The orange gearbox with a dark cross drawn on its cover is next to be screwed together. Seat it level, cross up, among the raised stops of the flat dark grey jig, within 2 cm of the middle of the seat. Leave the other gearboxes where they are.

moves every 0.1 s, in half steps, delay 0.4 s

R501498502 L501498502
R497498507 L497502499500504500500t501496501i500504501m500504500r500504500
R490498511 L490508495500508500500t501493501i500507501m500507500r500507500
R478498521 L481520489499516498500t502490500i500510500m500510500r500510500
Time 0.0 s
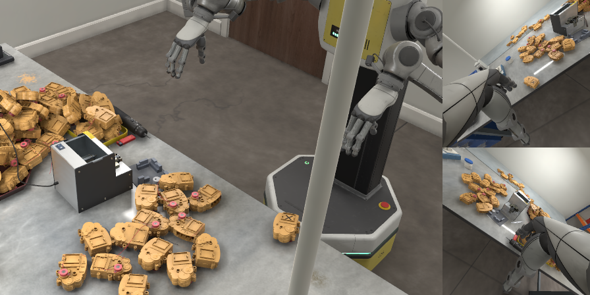C536 R487728667500600500432500426104t509490633i525612635m507613635r489613631e489715765 L599722574500600500568500573104t509510633i525388635m506387635r489387631e694715592

R465498535 L466530481499524498500t502490500i500510500m500511500r500511500
R452500548 L459538477499530498500t500496500i500501500m500502500r500505500
R442500557 L456540473499534498500t501479500i499511501m500508500r500505500
R442498557 L455542475499534498500t500498500i500502500m500502500r500502500
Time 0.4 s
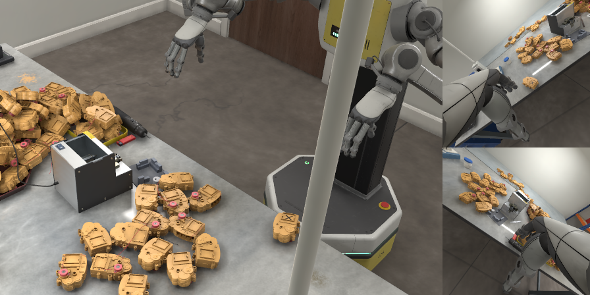C536 R486728668500600500432500426104t509490633i525612635m507613635r489613631e489715766 L597724573501600500571499570095t510504634i525394636m506393635r489392631e693716592

R449498550 L455542475499534498500i500501499m500503500r500502500
R464498536 L456542473499534498500t499500500i500498500m500502500
R476498523 L455542472499534498500t500503499i500500499m500501500
R489498512 L455542472499534498500t500502500m500499500
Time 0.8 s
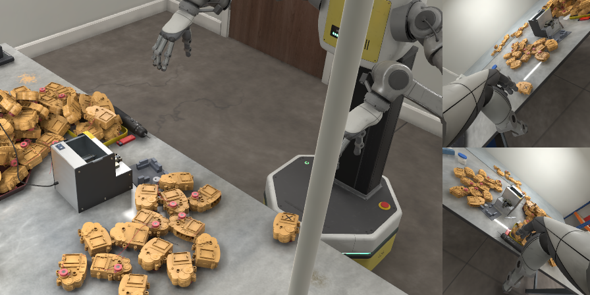C536 R474728679500600500432500426104t509490633i525612635m507613635r489613631e490713778 L588733567503600500586498551070t512489635i524404637m506402635r489401631e689719592

L456542473499534498500m500499500
L456540473499534498500
L456540473497534499500
L456542473497534499500
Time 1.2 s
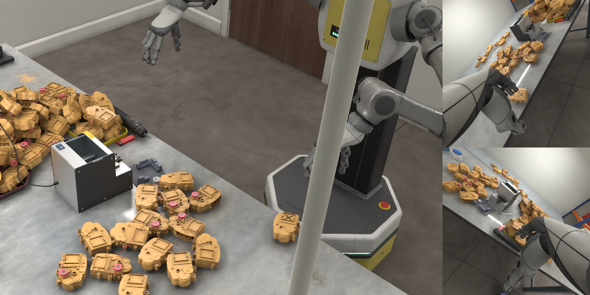C536 R467728685500600500432500426104t509490633i525612635m507613635r489613631e491711786 L578743561505600499596495527072t512492634i524403636m506404635r489402631e680721591

L456542473499534498500
L456540473499532498500
L458538475499532498500
L466532481499526498500
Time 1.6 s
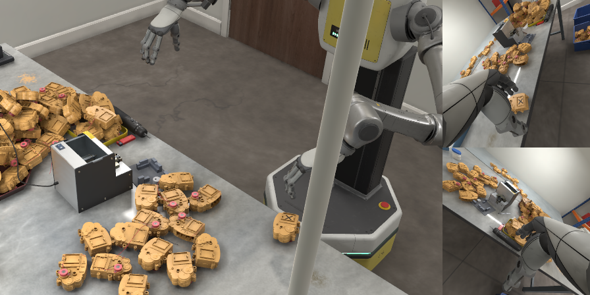C536 R467728685500600500432500427104t509490633i525612635m507613635r489613631e492711787 L568752555506600497600494501076t511495634i524403635m506403635r489402631e668721590

L478520488497518499500
R502496503 L491508494498510501500
L499500498
hold
